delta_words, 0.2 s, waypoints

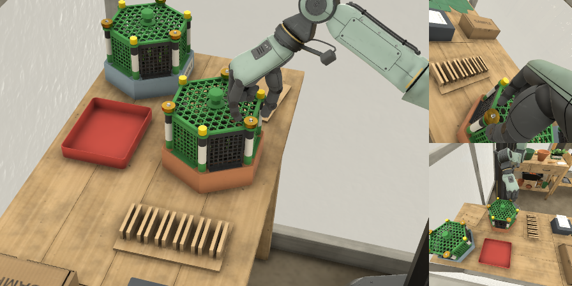R 99 836 1036, -2 100 0, -97 -2 -25, 24, tips 20 26 149, 20 86 150, 8 52 89, -13 49 80. Camera 1038, 2 67 75, 100 -3 0

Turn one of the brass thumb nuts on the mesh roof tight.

R down 13 cw 5 close 1t500500500i500499499m500500500r500500500
